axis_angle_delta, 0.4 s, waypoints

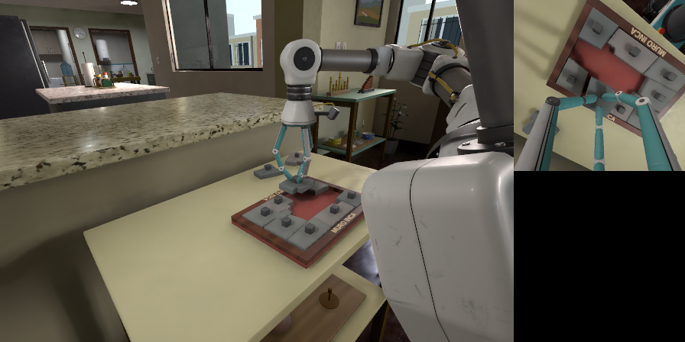R 527 -168 816, 0 0 -100, -17 98 0, 13, tips 0 -11 198, 12 6 199, -12 7 199. Base. Camera 82 280 1104, 75 -53 -39, -59 -80 -4

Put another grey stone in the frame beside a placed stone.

position: 0.2 -1.0 -1.4; rotation: -0.22 0.05 -0.97 1.9; gripper: 0.0; thumb: 0.0 1.0 -0.3; index: -1.8 -0.7 -0.7; middle: 1.8 -0.7 -0.7
base: 0.0 0.0 0.0
